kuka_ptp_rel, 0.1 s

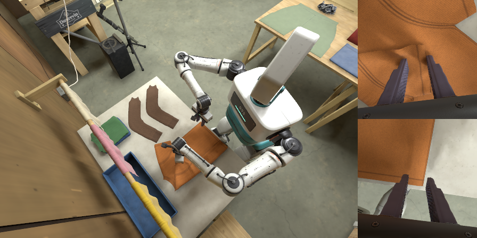R joints 89 41 -92 136 -92 89 75, 294 -129 57, 0 0 -100, 33 -94 0, 33. L joints 90 12 -99 78 92 -82 41, 497 25 20, 0 0 -100, -42 -91 0, 35. Torso joints 281. Base. Camera 566 283 1152, -12 -40 -91, -93 37 -4

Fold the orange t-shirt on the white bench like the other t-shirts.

L: PTP_REL {A1 -0.03, A2 -0.07, A3 0.01, A4 -0.17, A5 -0.01, A6 -0.01, A7 -0.09}
